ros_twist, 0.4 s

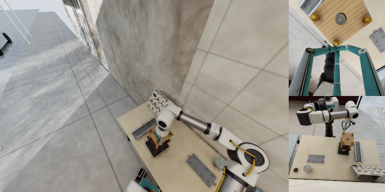R 353 77 395, 0 0 -100, -10 -100 0, 0, tips 0 -4 199, 6 4 199, -6 4 200. Base. Camera 59 36 1147, 61 35 -71, 50 -87 0

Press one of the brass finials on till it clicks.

twist: {linear: {x: 0.001, y: 0.005, z: -0.047}, angular: {x: 0.00, y: 0.00, z: 0.01}}
gripper: {position: 0.000}
thumb: {thumb_x: 0.000, thumb_y: 0.000, thumb_z: 0.000}
index: {index_x: 0.000, index_y: 0.000, index_z: 0.000}
middle: {middle_x: 0.000, middle_y: 0.000, middle_z: 0.000}
cmd_vel: {linear: {x: 0.000, y: 0.000}, angular: {z: 0.000}}
